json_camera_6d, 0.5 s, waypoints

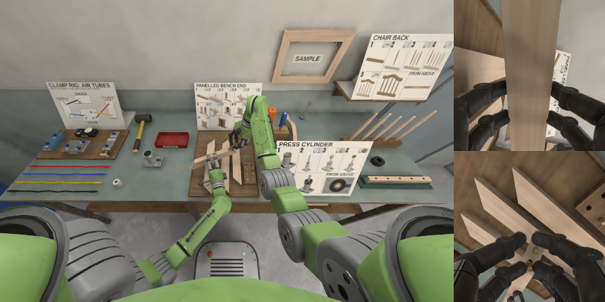R 47 -38 798, -29 56 78, 62 73 -29, 5, tips 18 -10 146, 18 10 146, -18 11 147, -18 -11 146. L -74 41 800, -21 -75 63, -15 -62 -77, 37, tips 18 25 145, 18 -27 146, -18 -27 146, -18 26 146. Base. Head 0 54. Camera 774, 0 -59 -81
{"right": {"position": [0.047, -0.038, 0.798], "rotation": [0.726, -0.400, 0.560, 0.624, 0.726, -0.290], "gripper": 0.005, "thumb": [0.018, -0.010, 0.146], "index": [0.018, 0.010, 0.146], "middle": [-0.018, 0.011, 0.147], "ring": [-0.018, -0.011, 0.146]}, "left": {"position": [-0.074, 0.041, 0.800], "rotation": [-0.967, 0.255, -0.017, -0.148, -0.615, -0.775], "gripper": 0.037, "thumb": [0.018, 0.025, 0.145], "index": [0.018, -0.027, 0.146], "middle": [-0.018, -0.027, 0.146], "ring": [-0.018, 0.026, 0.146]}, "base": [0.000, 0.000, 0.000], "head": [0.001, 0.944]}

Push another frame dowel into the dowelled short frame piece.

{"right": {"position": [0.043, -0.033, 0.801], "rotation": [0.725, -0.401, 0.560, 0.624, 0.725, -0.290], "gripper": 0.004, "thumb": [0.018, -0.010, 0.147], "index": [0.018, 0.011, 0.147], "middle": [-0.018, 0.008, 0.146], "ring": [-0.018, -0.009, 0.146]}, "left": {"position": [-0.074, 0.041, 0.800], "rotation": [-0.967, 0.254, -0.017, -0.148, -0.615, -0.775], "gripper": 0.022, "thumb": [0.018, -0.009, 0.129], "index": [0.018, 0.021, 0.118], "middle": [-0.018, 0.021, 0.118], "ring": [-0.018, -0.022, 0.118]}, "base": [0.000, 0.000, 0.000], "head": [0.002, 0.943]}
